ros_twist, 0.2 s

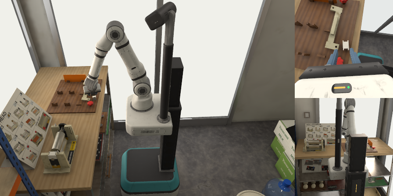R 414 -106 90, 15 -55 -82, -96 -26 0, 38. Base. Camera 84 1231 1099, -4 -78 -62, -100 4 1

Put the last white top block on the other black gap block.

twist: {linear: {x: -0.003, y: -0.049, z: -0.096}, angular: {x: 0.00, y: 0.03, z: -0.06}}
gripper: {position: 0.038}
cmd_vel: {linear: {x: 0.000, y: 0.000}, angular: {z: 0.00}}
